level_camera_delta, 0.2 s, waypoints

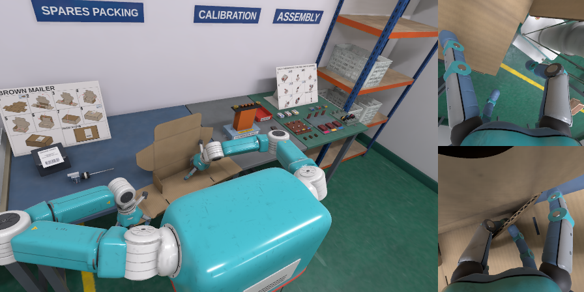R -5 855 875, -37 85 38, 81 49 -32, 0, tips 0 -10 124, 76 0 122, 0 1 120, -76 0 122. L -199 863 519, 13 99 -2, 94 -11 33, 66, tips 0 40 123, 94 0 111, 0 -40 123, -96 0 109. Base. Camera 1663, 9 63 78, 99 -14 0

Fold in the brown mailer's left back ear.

R500511499499500500500t500531477i501500500m500470471r500500500 L501508507503481512501t500500500i503500497m500499500r499500499 B500500500
